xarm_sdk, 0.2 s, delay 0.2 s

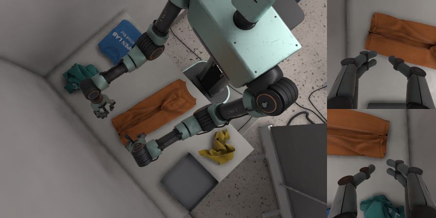R 617 -113 144, 9 32 -94, 99 9 13, 25, tips 0 -23 145, 12 19 146, -12 19 146. L 576 84 144, 7 -34 -94, -99 -15 -2, 26, tips 0 25 145, 12 -18 146, -12 -18 146. Base. Camera 438 133 1322, -6 -9 -99, -84 54 0
right.set_servo_cartesian([616.8, -113.4, 143.9, 172.2, -18.1, 97.8])
right.set_gripper_position(168)
right.move_thumb(0.0, -22.9, 144.6)
right.move_index(11.5, 19.1, 146.2)
right.move_middle(-11.5, 19.1, 146.2)
left.set_servo_cartesian([576.3, 84.5, 143.7, -178.6, -20.2, -81.8])
left.set_gripper_position(173)
left.move_thumb(0.0, 24.7, 144.8)
left.move_index(11.5, -17.6, 145.9)
left.move_middle(-11.5, -18.4, 146.1)
base.move(0.0, 0.0, 0.0)

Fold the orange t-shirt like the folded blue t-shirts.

right.set_servo_cartesian([636.5, -82.4, 155.2, 172.5, -23.3, 91.6])
right.set_gripper_position(176)
right.move_thumb(0.0, -22.9, 145.6)
right.move_index(11.5, 21.0, 146.7)
right.move_middle(-11.5, 20.1, 146.2)
left.set_servo_cartesian([640.3, 62.8, 155.6, -174.3, -20.7, -92.9])
left.set_gripper_position(170)
left.move_thumb(0.0, 22.5, 145.1)
left.move_index(11.5, -21.3, 146.5)
left.move_middle(-11.5, -19.9, 146.3)
base.move(-0.2, 0.0, 0.0)
